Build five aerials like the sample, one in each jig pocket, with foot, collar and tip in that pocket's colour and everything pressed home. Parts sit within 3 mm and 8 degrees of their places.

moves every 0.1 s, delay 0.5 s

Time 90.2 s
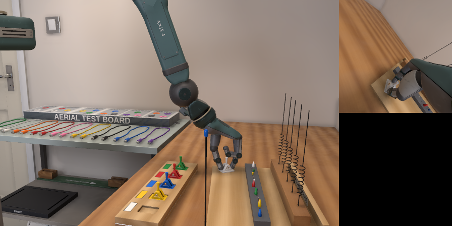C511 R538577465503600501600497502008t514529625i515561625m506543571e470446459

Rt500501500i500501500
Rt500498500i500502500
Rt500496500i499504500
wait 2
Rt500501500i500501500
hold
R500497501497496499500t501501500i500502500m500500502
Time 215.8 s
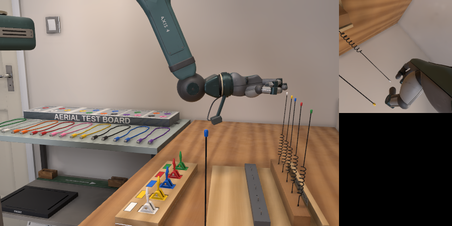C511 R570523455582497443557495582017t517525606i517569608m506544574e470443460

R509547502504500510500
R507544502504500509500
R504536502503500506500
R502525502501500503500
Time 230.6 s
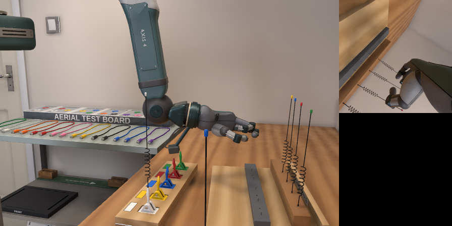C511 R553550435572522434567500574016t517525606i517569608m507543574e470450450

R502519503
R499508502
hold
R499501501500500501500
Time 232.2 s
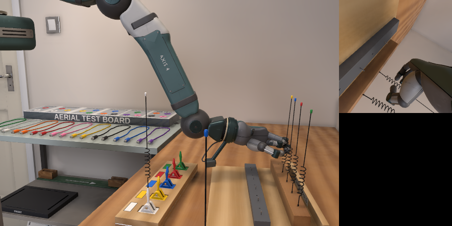C511 R571562441574524437565501576007t518530606i518561608m507543574e469469453

R499500501t500499500i500499499
R498500502t500501499i500496498m500500498
R498500503t501503497i501494497m500500497
R498500503i501496498m500500497
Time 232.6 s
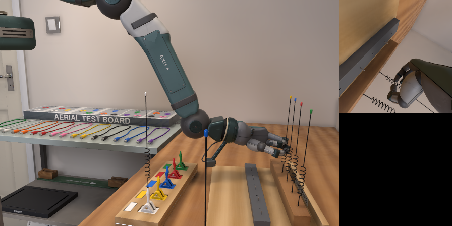C511 R571561441574524437565501576001t517534606i519556608m507543574e469469453

R499498502t501505498i501495498m500500497
R500495501500500500500m500500497
R500491501m500500497
R500489501t500504498m500500497
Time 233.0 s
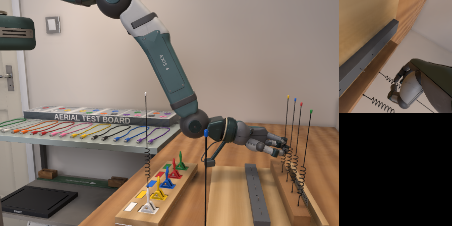C511 R570561441574524437564501577000t517534606i519555607m507543572e469468453

R500488500
R500488500m500500497
R500488499
R500490500m500500497
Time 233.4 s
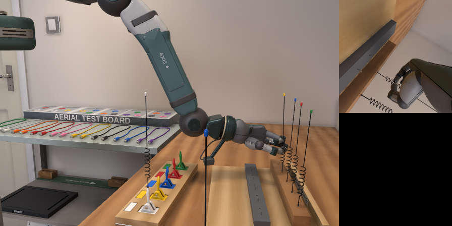C511 R570560442574524438564501577000t518534606i519555608m507543569e469466453

hold
R500498500
Rm500501499
hold
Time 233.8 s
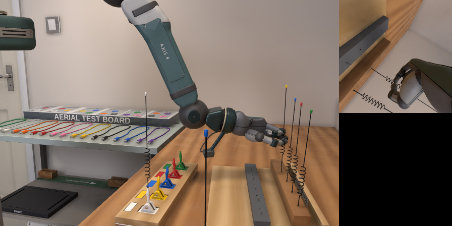C511 R570554442574524438564501577000t518535606i519555608m507543565e470460453

R498500499
R490499497
R480497494500501500500
R469495490500502499500
R461494486500503499500
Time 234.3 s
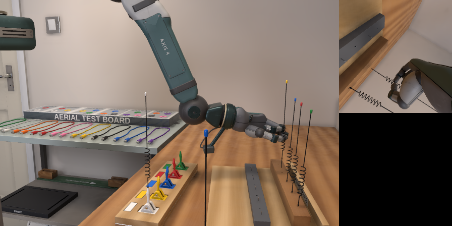C511 R570553442574524438564501577000t518535606i519555608m507544563e470459453

R456494485500503500500
R454493484500503500500
R453493483500504500500
R453493483500504500500
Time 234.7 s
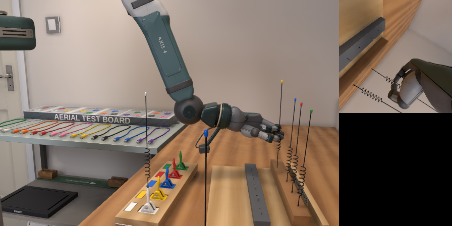C511 R564552440574524437565501576000t518535606i519555608m507544563e470454452

R454493483500504499500
R454494483500505499500
R453494483500505500500
R453494483500505500500
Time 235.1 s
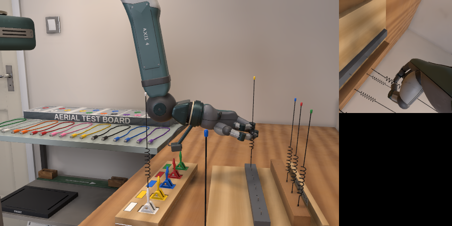C511 R545549434571524434568501573000t518535606i519555608m507544563e470445448

R455495483499505500500
R457497484499505500500
R463501486500505499500
R470504488500504499500
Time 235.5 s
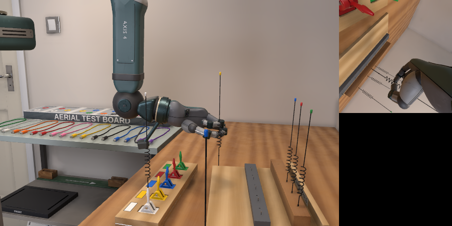C511 R524546428567524430572500569000t518535606i519555608m507544563e468440443

R476505491500504500500
R481505493500503500500
R489503496
R496501498
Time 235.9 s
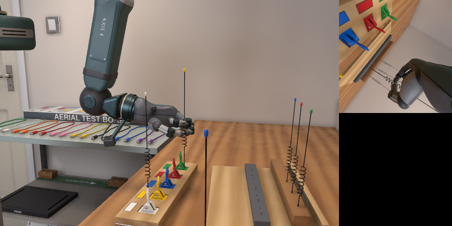C511 R505544421562524425577500564000t518535606i519555608m507544563e467441437

hold
hold
hold
hold
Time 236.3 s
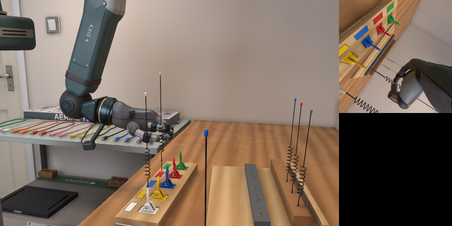C511 R495546418558524422580500560000t518535606i519555608m507544563e467445434

R500501499
R500503499
R500503499
R500503500500500500500
R500503500
R500503500
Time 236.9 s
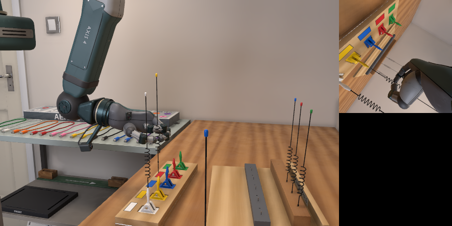C511 R495547418558524422580500559000t518535606i519555608m507544563e467445434

R500503500
R500503500
hold
hold
